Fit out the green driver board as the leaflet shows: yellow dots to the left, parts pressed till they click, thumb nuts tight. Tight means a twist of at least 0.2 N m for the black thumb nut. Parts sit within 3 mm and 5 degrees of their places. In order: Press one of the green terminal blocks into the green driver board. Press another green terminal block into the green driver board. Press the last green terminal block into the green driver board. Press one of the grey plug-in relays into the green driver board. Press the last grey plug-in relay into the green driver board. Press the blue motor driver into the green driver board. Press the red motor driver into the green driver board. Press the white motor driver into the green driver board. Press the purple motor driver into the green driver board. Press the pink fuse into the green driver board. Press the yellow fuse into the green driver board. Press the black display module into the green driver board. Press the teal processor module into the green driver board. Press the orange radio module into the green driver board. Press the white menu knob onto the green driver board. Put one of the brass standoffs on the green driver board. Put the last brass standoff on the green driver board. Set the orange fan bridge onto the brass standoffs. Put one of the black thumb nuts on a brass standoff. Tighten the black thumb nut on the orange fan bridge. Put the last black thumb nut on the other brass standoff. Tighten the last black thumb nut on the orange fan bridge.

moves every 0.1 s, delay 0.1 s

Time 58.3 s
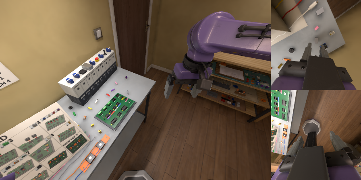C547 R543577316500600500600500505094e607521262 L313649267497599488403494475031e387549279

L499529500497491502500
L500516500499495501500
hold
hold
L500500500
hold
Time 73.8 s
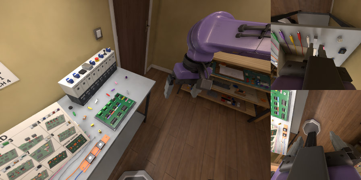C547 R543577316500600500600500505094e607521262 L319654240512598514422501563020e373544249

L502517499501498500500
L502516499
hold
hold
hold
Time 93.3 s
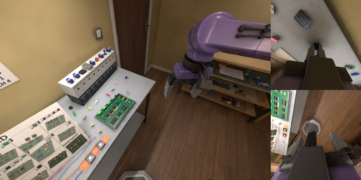C547 R543577316500600500600500505094e607521262 L315666286500600500489500599015e375555265

L506457504501514499500
L514451509502524499500
L522450515502532499500
L529454520501537498500
L534460523500539498500
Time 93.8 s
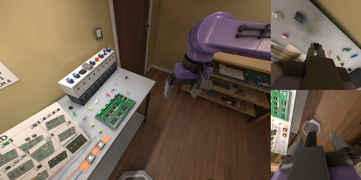C547 R543577316500600500600500505094e607521262 L320647290500600503516497599015e380540262

L536466525499540498500
L537471525498540498500
L537475525498540499500
L537479526498540499500
L538483527498540500500
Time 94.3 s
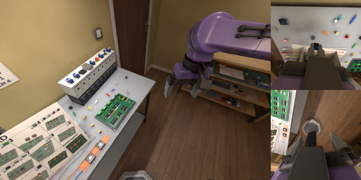C547 R543577316500600500600500505094e607521262 L336631300503600501571497570015e389527260

L538486528499540500500
L539488529500540501500
L540489529501540500500
L541490529501539500500e505495498
L540491529501539500500
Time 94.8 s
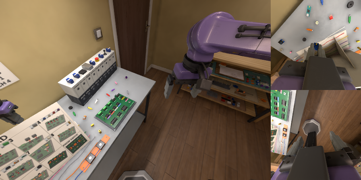C547 R543577316500600500600500505094e607521262 L354624314501600498599499513015e395521260

L540491529501539500500
L540491529501539499500
L541491528500539499500
L541491527500540499500
L541492525500540500500
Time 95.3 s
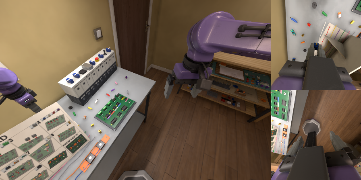C547 R543577316500600500600500505094e607521262 L373620327500600498587499451015e396520261

L542494523500539500500
L543495521500539500500
L545496519500539500500
L546498517500539500500
L546500516500539500500
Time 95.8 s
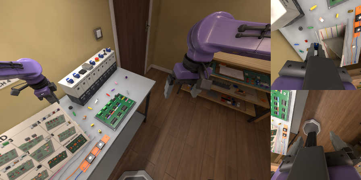C547 R543577316500600500600500505094e607521262 L393617338499600497540498408015e398521266

L546502515500539499500
L546504514500539499500e502509514
L546506514501539499500e502510516
L546508514501539499500e504511518
L545510515501540499500e506513520
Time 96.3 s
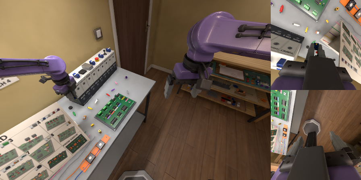C547 R543577316500600500600500505094e607521262 L414618345497600498477498403015e400525273

L545512515501540499500
L544514516501539498500
L542516516501539498500
L541517517500539498500
L540518517500539499500
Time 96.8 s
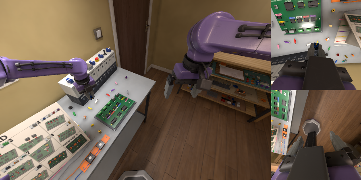C547 R543577316500600500600500505094e607521262 L435624352499600500423499436015e405532283

L540519518500539499500
L540520519501539499500
L540521520501539499500
L539523520500539500500
L537529519500539500500
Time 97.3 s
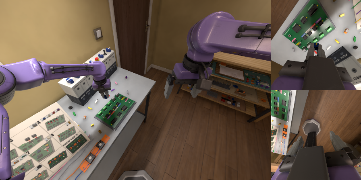C547 R543577316500600500600500505094e607521262 L454633360500600500400500495015e414543295

L533536518500538500500
L522543513501532499500
L511545507501524499500
L503540503501513500500
L500530501501505500500
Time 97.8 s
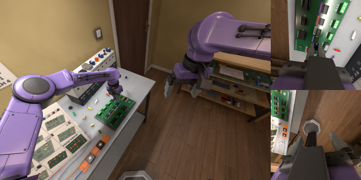C547 R543577316500600500600500505094e607521262 L467650367500600499413500549015e424560304

L499517500
hold
hold
hold
hold
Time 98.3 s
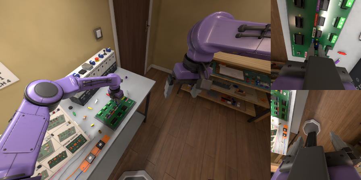C547 R543577316500600500600500505094e607521262 L467658367500600500415500552015e426565305

hold
L500500500
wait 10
L500502501
L500503502
L500504501
L500504500
L500505500
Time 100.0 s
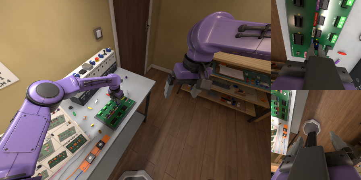C547 R543577316500600500600500505094e607521262 L467659368500600500415500552015e427566305

L500505500e499507501
L500507500
L500508500
L500509500
L500510500
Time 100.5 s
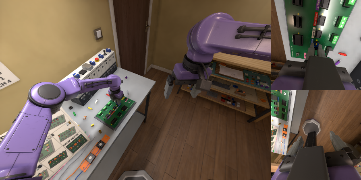C546 R543577316500600500600500505094e607521263 L467661368500600500415500552015e426568306

hold
L500507500
L500503500
L500501500
L500500500
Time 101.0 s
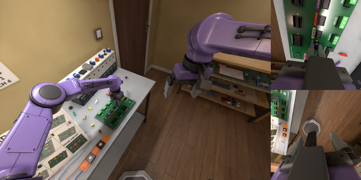C546 R543577316500600500600500505094e607521262 L467662368500600500415500552015e427568306

L500499500
hold
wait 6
L500499500500501500515
L500499500500501500509
hold
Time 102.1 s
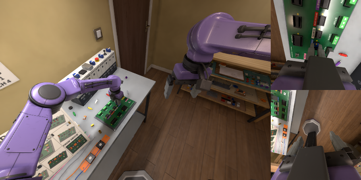C547 R543577316500600500600500505094e607521262 L467662368500600500415500553020e426568305

hold
L500496500
L500489500
L498476499501498500500
L495463497502495501500
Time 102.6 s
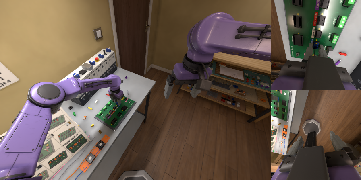C547 R543577316500600500600500505094e607521262 L467660368500600500415500553024e426567305

L485458491503491501510
L470461483504485503500
L455468477504479503500
L446474475503475504500e463466474
L442478477501474503500
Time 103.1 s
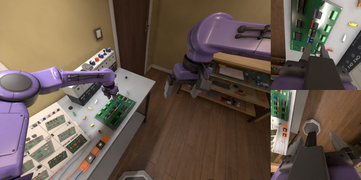C547 R543577316500600500600500505094e607521262 L458643363497600506407495537034e416550299

L441481479499474502500
L440483481498474501500
L439485483498474500500
L438486486498475500500
L437488487499476499500
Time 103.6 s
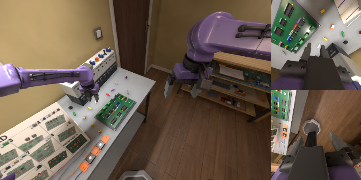C547 R543577316500600500600500505094e607521262 L431634354492600504400493497034e400540286

L436492488499477498500
L436497489499478497500e472507475
L437505490498479497500e474513480
L439513489498480497500
L441521489498481496500
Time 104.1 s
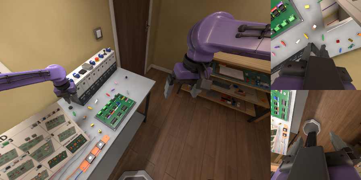C547 R543577316500600500600500505094e607521262 L402631349496600500408496461034e387541274

L443527490498482496500
L446531490499483497500
L448535490500484498500
L454539491501486500500
L460542491502487502500
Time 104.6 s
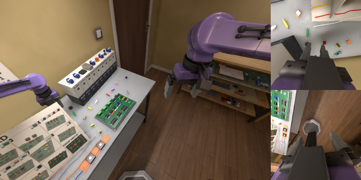C547 R543577316500600500600500505094e607521262 L376643344503600498423500436034e379551270

L471538493502489503500
L483530495501493503500
L494519499501497502500
L499509500501499501500
hold
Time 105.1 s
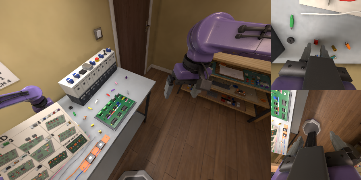C547 R543577316500600500600500505094e607521262 L363659341500600499433500425034e378559272

hold
hold
hold
hold
hold
L501504500
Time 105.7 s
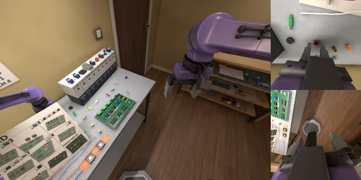C547 R543577316500600500600500505094e607521262 L363660341500600500434500425034e378559272

L501510499
L501515499
L500517499
L500513500500499500500
L500509500
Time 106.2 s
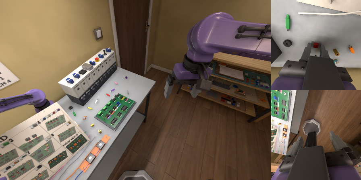C547 R543577316500600500600500505094e607521262 L363665340500600500434500425034e379561274

hold
hold
hold
L500500500500500500466
hold
hold
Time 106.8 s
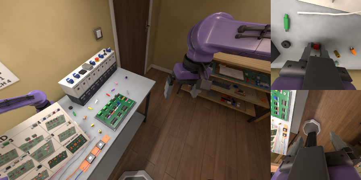C547 R543577316500600500600500505094e607521262 L363667341500600500434500425028e379562275

hold
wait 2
L500492500
L501482500e496492491
L505466501500496500500
L512456501500490500500
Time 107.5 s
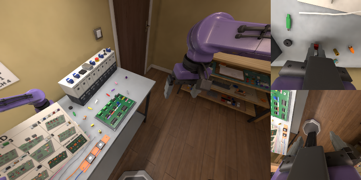C547 R543577316500600500600500505094e607521262 L364663340500600500434500425015e379561273

L526452505500482500500
L540456508499476500500
L551462511499472500500
L555467512499470500500
L558471512499470500500
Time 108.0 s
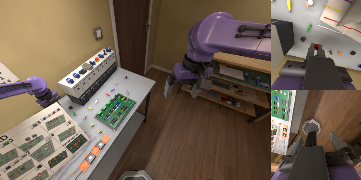C547 R543577316500600500600500505094e607521262 L379643344499600501463500407015e382547271

L559474511498470500500e531472516
L561477508499469500500
L562479504500468500500
L563481500500468502500
L563484497500468503500
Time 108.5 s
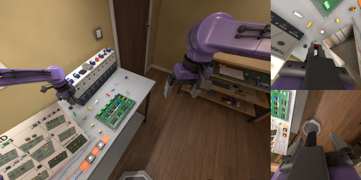C547 R543577316500600500600500505094e607521262 L407632348499600499512500401015e397533278

L563494498499469502500
L562506500499470500500
L559521504500472498500
L555531507501473498500
L551539508502475498500
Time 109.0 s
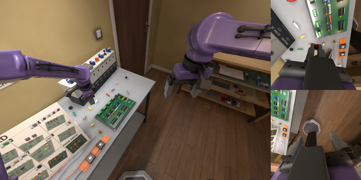C547 R543577316500600500600500505094e607521262 L435633348497600497557499418015e419525285

L548543507503476498500
L542545506503478498500
L534543505502481499500
L521536503501487499500
L510526502501492500500
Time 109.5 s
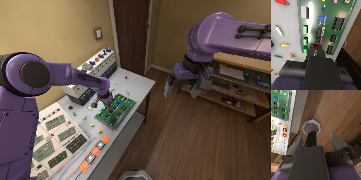C547 R543577316500600500600500505094e607521262 L455653351499600499582500443015e437535296

L502514501
L500506500
hold
hold
hold
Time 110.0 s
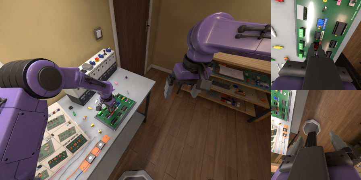C547 R543577316500600500600500505094e607521262 L457658351500600500585500447015e441540298

hold
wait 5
L499500500
hold
hold
hold
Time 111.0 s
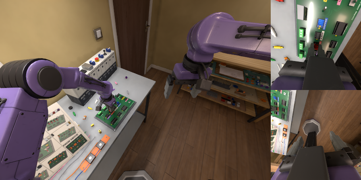C547 R543577316500600500600500505094e607521262 L457658351500600500585500447015e440540298

L499501499
L499502498
L499504498
L499504499
L499505500
L499505500
